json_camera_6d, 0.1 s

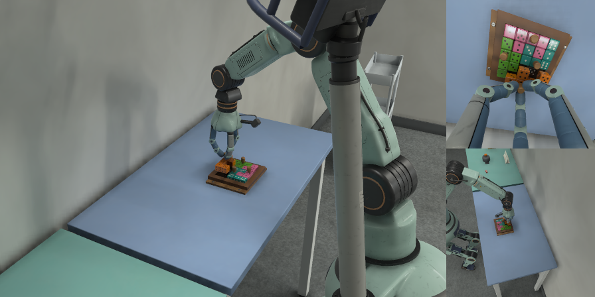R 7 15 1479, -3 88 47, -67 33 -66, 8, tips 0 -12 146, 11 6 146, -10 5 146. Base. Camera 1608, 0 -87 -49
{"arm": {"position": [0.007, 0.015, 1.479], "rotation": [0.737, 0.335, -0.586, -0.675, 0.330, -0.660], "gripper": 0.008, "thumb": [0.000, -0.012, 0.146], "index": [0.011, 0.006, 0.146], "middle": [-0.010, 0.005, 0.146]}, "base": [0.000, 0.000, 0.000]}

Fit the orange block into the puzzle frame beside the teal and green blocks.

{"arm": {"position": [0.007, 0.015, 1.479], "rotation": [0.737, 0.336, -0.587, -0.676, 0.330, -0.659], "gripper": 0.000, "thumb": [0.000, -0.003, 0.141], "index": [-0.002, -0.001, 0.138], "middle": [0.004, -0.002, 0.138]}, "base": [0.000, 0.000, 0.000]}
